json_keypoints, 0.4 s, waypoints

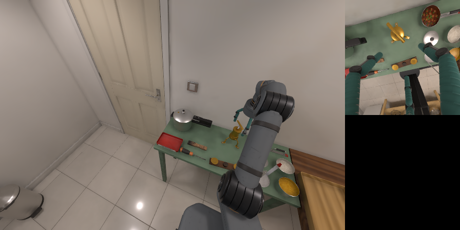R 680 7 283, 7 -3 -100, 49 -87 6, 115. Base. Camera 14 202 923, 64 29 -71, 41 -91 0
{"arm": {"points": [671.0, 10.1, 402.2, 646.9, 65.7, 278.4, 712.9, -52.2, 286.7]}, "base": [0.0, 0.0, 0.000]}

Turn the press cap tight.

{"done": true}
